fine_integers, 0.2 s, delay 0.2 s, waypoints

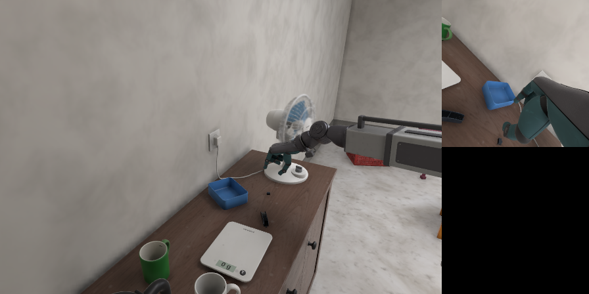R 652 384 168, 16 19 -97, 55 79 25, 25, tips 15 17 122, 15 78 123, 6 36 87, -9 31 78, -18 32 70. Camera -222 799 689, 89 -21 -41, -24 -97 -1
65188,38427,16850,9102,28830,3566,2450,1517,1747,12206,1513,7761,12313,604,3635,8726,-859,3134,7775,-1826,3220,7041

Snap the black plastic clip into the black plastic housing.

70289,35434,11825,5978,27808,3479,2505,1460,1704,12174,1493,7788,12309,649,3585,8696,-881,3113,7782,-1789,3267,7035
